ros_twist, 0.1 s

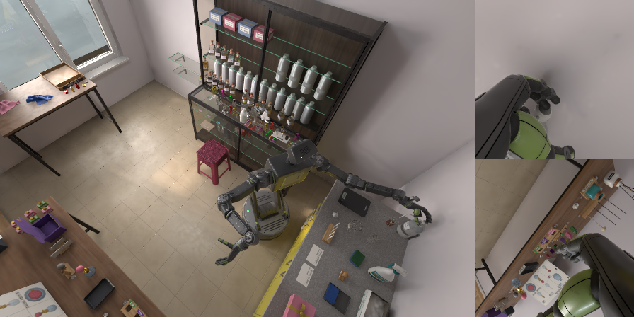R 364 -644 368, -57 -76 -33, 77 -33 -55, 96, tips 15 -12 123, 21 106 124, 4 106 125, -13 107 122, -28 104 102. L 687 643 340, 90 -14 -41, -16 -99 0, 63, tips 15 -9 125, 24 -85 125, 3 -87 126, -10 -40 66, -21 -39 60. Base. Camera 617 -698 1688, -50 24 -83, 38 92 4

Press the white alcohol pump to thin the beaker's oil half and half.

right_twist: {linear: {x: -0.002, y: 0.005, z: 0.003}, angular: {x: 0.00, y: 0.00, z: 0.00}}
right_gripper: {position: 0.096}
right_thumb: {thumb_x: 0.000, thumb_y: 0.000, thumb_z: 0.000}
right_index: {index_x: 0.000, index_y: 0.000, index_z: 0.000}
right_middle: {middle_x: 0.000, middle_y: 0.000, middle_z: 0.000}
right_ring: {ring_x: 0.000, ring_y: 0.000, ring_z: 0.000}
right_little: {little_x: 0.000, little_y: 0.000, little_z: 0.000}
left_twist: {linear: {x: -0.001, y: 0.001, z: 0.066}, angular: {x: 0.00, y: 0.00, z: 0.00}}
left_gripper: {position: 0.064}
left_thumb: {thumb_x: 0.000, thumb_y: 0.000, thumb_z: 0.000}
left_index: {index_x: 0.000, index_y: 0.000, index_z: 0.000}
left_middle: {middle_x: 0.000, middle_y: 0.000, middle_z: 0.000}
left_ring: {ring_x: 0.000, ring_y: 0.000, ring_z: 0.000}
left_little: {little_x: 0.000, little_y: 0.000, little_z: 0.000}
cmd_vel: {linear: {x: 0.000, y: 0.000}, angular: {z: 0.00}}
